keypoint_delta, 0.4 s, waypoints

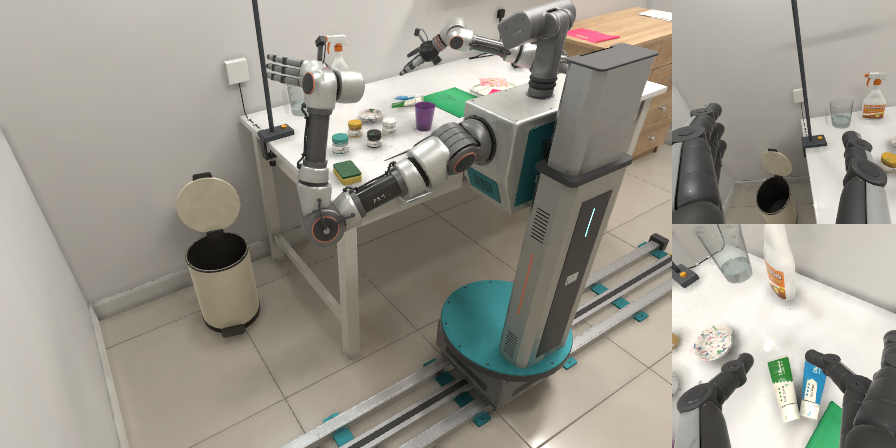R 246 636 1903, -74 64 22, 31 3 95, 57, tips 0 -43 145, 23 101 130, 0 31 146, -23 101 130. L -127 418 1293, -55 7 83, 81 27 52, 126, tips 0 76 145, 23 -74 147, 0 -74 147, -23 -74 147. Base. Camera 1535, -3 59 81, 100 5 0

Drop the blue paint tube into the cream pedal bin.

R502550489524509603593492570t500503500i500502499m500507500r500502499 L500500500
